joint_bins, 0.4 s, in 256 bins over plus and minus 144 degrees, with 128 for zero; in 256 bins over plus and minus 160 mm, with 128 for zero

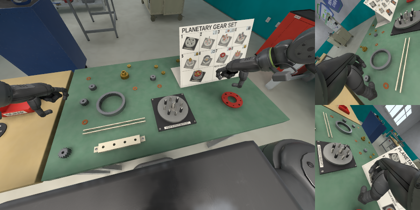R joints 89 106 -73 132 106 -65 -8, 353 -342 181, 1 0 -100, 82 58 0, 26, tips 14 13 90, 13 66 92, 5 37 62, -8 34 55, -18 33 49. L joints 101 92 -85 135 95 -65 10, 382 272 176, 0 1 -100, -81 58 1, 29, tips 13 -11 91, 13 -68 93, 5 -37 62, -8 -34 55, -18 -32 50. Torso joints 643. Base. Head -13 57. Camera 120 -15 480, 53 -12 -84, -22 -98 0

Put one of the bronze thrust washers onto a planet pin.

128 128 128 128 128 128 128 83 128 128 128 128 128 128 128 128 128 128 128 128 128 128 128 125 112 126 126 117 129 143 70 128 125 127 129 130 127 128 128 126 128 128 126 128 127 127 128 128 128 128 128 128
